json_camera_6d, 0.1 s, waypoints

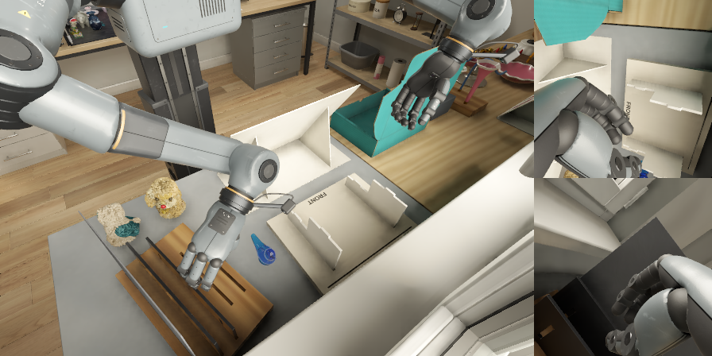R -108 180 515, -33 80 50, -36 39 -85, 18, tips 17 30 124, 25 64 125, 6 64 125, -14 64 121. L 331 -128 614, -39 92 -7, 20 0 -98, 24, tips 17 -26 123, 25 -67 125, 6 -67 125, -14 -67 121. Base. Camera 665, 0 -68 -73
{"right": {"position": [-0.108, 0.180, 0.515], "rotation": [0.872, 0.462, -0.160, -0.360, 0.386, -0.849], "gripper": 0.018, "thumb": [0.017, 0.030, 0.124], "index": [0.025, 0.064, 0.125], "middle": [0.006, 0.064, 0.125], "ring": [-0.014, 0.064, 0.121]}, "left": {"position": [0.331, -0.128, 0.614], "rotation": [0.900, 0.397, 0.180, 0.195, 0.003, -0.981], "gripper": 0.024, "thumb": [0.017, -0.026, 0.123], "index": [0.025, -0.067, 0.125], "middle": [0.006, -0.067, 0.125], "ring": [-0.014, -0.067, 0.121]}, "base": [0.000, 0.000, 0.000]}

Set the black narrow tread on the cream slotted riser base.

{"right": {"position": [-0.121, 0.185, 0.523], "rotation": [0.806, 0.530, -0.264, -0.485, 0.336, -0.807], "gripper": 0.017, "thumb": [0.016, 0.030, 0.123], "index": [0.026, 0.064, 0.125], "middle": [0.006, 0.064, 0.124], "ring": [-0.014, 0.064, 0.121]}, "left": {"position": [0.331, -0.128, 0.614], "rotation": [0.902, 0.394, 0.176, 0.191, 0.003, -0.982], "gripper": 0.025, "thumb": [0.017, -0.026, 0.123], "index": [0.025, -0.067, 0.125], "middle": [0.006, -0.066, 0.124], "ring": [-0.014, -0.066, 0.121]}, "base": [0.000, 0.000, 0.000]}
